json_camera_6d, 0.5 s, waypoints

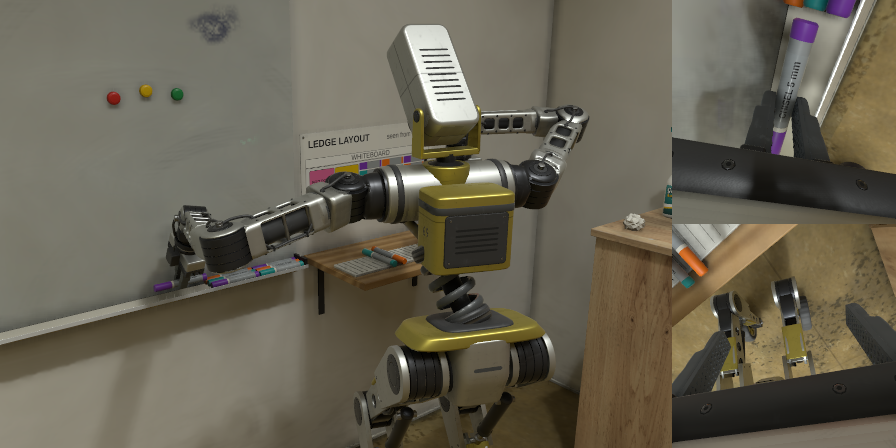R 318 -55 1708, 1 96 28, 97 -8 23, 110. L -384 139 1610, -29 72 63, 52 67 -53, 17. Base. Camera 608, -1 -96 -28
{"right": {"position": [0.318, -0.055, 1.708], "rotation": [-0.241, -0.267, 0.933, 0.970, -0.076, 0.229], "gripper": 0.110}, "left": {"position": [-0.384, 0.139, 1.610], "rotation": [0.807, -0.170, 0.565, 0.515, 0.670, -0.534], "gripper": 0.017}, "base": [0.000, 0.000, 0.000]}

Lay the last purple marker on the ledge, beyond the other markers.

{"right": {"position": [0.318, -0.056, 1.708], "rotation": [-0.241, -0.267, 0.933, 0.970, -0.076, 0.229], "gripper": 0.110}, "left": {"position": [-0.386, 0.152, 1.624], "rotation": [0.807, -0.169, 0.565, 0.514, 0.671, -0.534], "gripper": 0.011}, "base": [0.000, 0.000, 0.000]}
